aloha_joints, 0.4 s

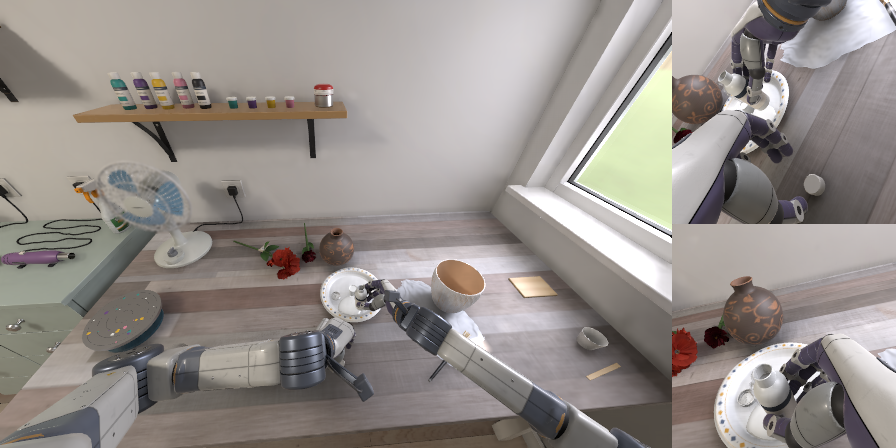R joints 22 38 -52 113 9 -42 97, 525 -42 86, 20 72 -66, 97 -23 5, 27, tips 15 25 124, 21 67 126, 3 67 125, -12 60 121, -28 62 109. L joints 36 31 -74 131 13 -88 58, 370 14 77, 0 0 -100, -91 42 0, 44, tips 15 -18 124, 23 -76 125, 7 -77 125, -10 -40 66, -21 -39 60. Torso joints 685. Base. Head 4 38. Camera 136 6 660, 79 6 -62, 8 -100 0
[0.627, 0.533, -1.290, 2.293, 0.226, -1.531, 1.013, 0.46, 0.015, -0.018, 0.124, 0.023, -0.076, 0.125, 0.007, -0.077, 0.125, -0.010, -0.040, 0.066, -0.021, -0.039, 0.060, 0.391, 0.664, -0.906, 1.978, 0.153, -0.736, 1.702, 0.28, 0.015, 0.025, 0.124, 0.021, 0.067, 0.126, 0.003, 0.067, 0.125, -0.012, 0.060, 0.121, -0.028, 0.062, 0.109, 0.685, 0.000, 0.000, 0.000, 0.076, 0.663]

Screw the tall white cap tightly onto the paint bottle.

[0.627, 0.534, -1.289, 2.293, 0.229, -1.529, 1.013, 0.45, 0.015, -0.017, 0.124, 0.023, -0.076, 0.125, 0.007, -0.077, 0.125, -0.010, -0.040, 0.066, -0.021, -0.039, 0.060, 0.357, 0.655, -0.881, 1.982, 0.147, -0.724, 1.740, 0.12, 0.017, 0.048, 0.117, 0.021, 0.052, 0.121, 0.004, 0.060, 0.122, -0.012, 0.058, 0.120, -0.027, 0.063, 0.109, 0.685, 0.000, 0.000, 0.000, 0.075, 0.663]
